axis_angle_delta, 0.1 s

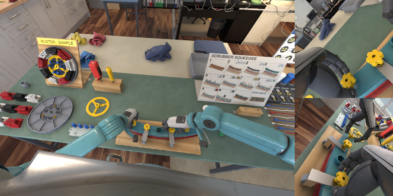R 329 -83 91, 1 2 -100, 21 98 2, 36, tips 15 21 124, 24 73 125, 7 72 125. L 343 120 92, 3 -1 -100, -99 16 -3, 36, tips 15 -21 125, 24 -72 126, 6 -73 125. Base. Camera 96 10 682, 57 8 -82, 14 -99 0

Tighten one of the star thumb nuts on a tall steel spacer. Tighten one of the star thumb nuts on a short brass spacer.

right position: 0.3 0.0 0.1; rotation: 0.02 0.02 1.00 24.0; gripper: 3.6; thumb: 0.0 0.0 0.0; index: 0.0 0.0 0.0; middle: 0.0 0.0 0.0
left position: -0.1 0.0 0.0; rotation: 0.02 0.00 1.00 24.5; gripper: 3.6; thumb: 0.0 0.0 0.0; index: 0.0 0.0 0.0; middle: 0.0 0.0 0.0
base: 0.0 0.0 0.0
